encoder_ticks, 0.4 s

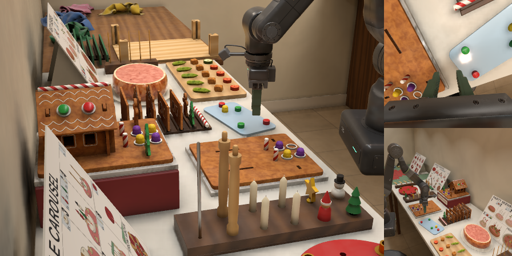R joints -12 29 109 1 41 13, 432 12 87, -1 1 -100, -4 -100 -1, 33. Torso joints 435. Base. Camera 562 1266 580, 3 -91 -40, -100 -3 0
1916,2382,3292,2057,2520,2198,33,435,0,0,2048

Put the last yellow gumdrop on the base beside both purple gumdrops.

2075,2435,3197,2047,2564,2222,33,435,0,0,2048
